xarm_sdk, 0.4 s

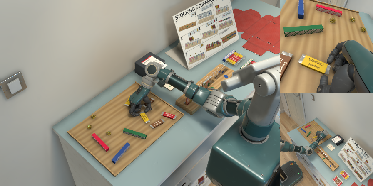R 572 -86 2, -32 12 -94, 34 94 0, 17, tips 17 25 106, 17 70 108, 7 44 74, -10 40 66, -21 39 60. Base. Camera -89 588 1149, 48 -49 -73, -72 -69 -2
arm.set_servo_cartesian([571.8, -85.6, 2.3, 179.9, -20.0, 160.4])
arm.set_gripper_position(152)
arm.move_thumb(16.8, 24.6, 106.2)
arm.move_index(17.4, 69.5, 107.9)
arm.move_middle(6.6, 43.9, 73.9)
arm.move_ring(-9.5, 39.9, 66.1)
arm.move_little(-21.0, 38.8, 59.5)
base.move(0.0, 0.0, 0.0)

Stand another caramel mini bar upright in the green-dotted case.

arm.set_servo_cartesian([571.1, -85.5, 1.0, 180.0, -20.1, 160.4])
arm.set_gripper_position(74)
arm.move_thumb(17.8, 29.6, 106.2)
arm.move_index(18.4, 60.9, 107.8)
arm.move_middle(6.6, 43.9, 73.3)
arm.move_ring(-9.5, 39.9, 66.0)
arm.move_little(-20.8, 38.7, 59.6)
base.move(0.1, 0.0, 0.0)
